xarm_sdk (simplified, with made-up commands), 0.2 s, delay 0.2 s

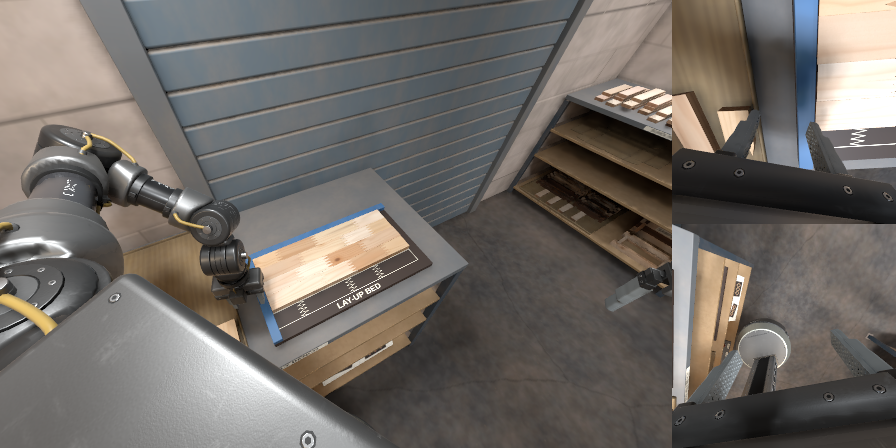R 506 -331 339, 0 0 -100, 0 -100 0, 110. L 282 394 82, 1 0 -100, 64 -77 0, 58. Base. Head 29 49. Camera 119 38 749, 58 32 -75, 48 -88 0
right.set_servo_cartesian([506.2, -330.6, 338.6, -180.0, 0.1, 0.0])
right.set_gripper_position(850)
left.set_servo_cartesian([282.3, 393.6, 82.0, 179.8, -0.3, 39.7])
left.set_gripper_position(447)
base.move(0.0, 0.0, 0.0)
head.move(28.8, 48.5)

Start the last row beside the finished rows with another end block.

right.set_servo_cartesian([506.0, -330.5, 338.9, -180.0, 0.0, 0.0])
left.set_servo_cartesian([202.7, 402.6, 79.8, 180.0, 0.1, 53.6])
